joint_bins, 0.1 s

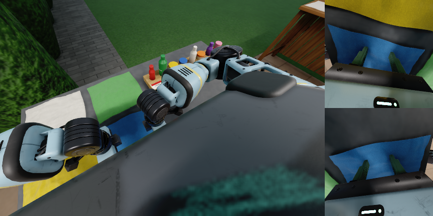R joints 96 31 -91 132 69 -93 13, 315 -91 819, -1 1 -100, -100 4 1, 59. L joints 102 31 -95 131 71 -89 8, 325 89 821, 0 -1 -100, 100 -4 0, 61. Torso joints 398. Base. Head -31 61. Camera 173 -34 1284, 42 -25 -87, -52 -85 0

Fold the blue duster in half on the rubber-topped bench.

127 128 128 128 127 128 128 137 127 128 128 128 127 128 128 141 128 128 128 128 128 128
